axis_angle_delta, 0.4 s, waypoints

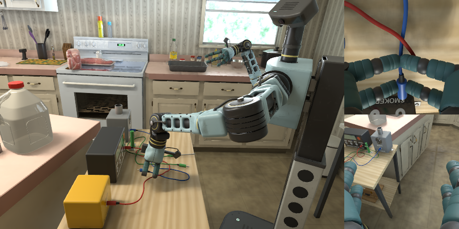R 465 -269 343, 60 72 -36, 76 -65 -4, 112, tips 19 -66 131, 19 66 131, -19 66 131, -19 -66 131. L 401 465 23, 17 12 -98, -46 88 3, 0, tips 19 4 109, 19 -8 109, -19 -11 108, -19 12 108. Base. Camera -4 1040 567, 45 -81 -39, -87 -50 4

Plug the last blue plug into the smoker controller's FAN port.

right position: 0.0 0.0 0.0
left position: 2.3 0.9 1.1; rotation: -0.59 0.80 0.08 5.6; thumb: 0.0 -1.0 -0.8; index: 0.0 1.6 -1.2; middle: 0.0 1.4 -1.1; ring: 0.0 -1.3 -1.0
base: 0.0 0.0 0.0
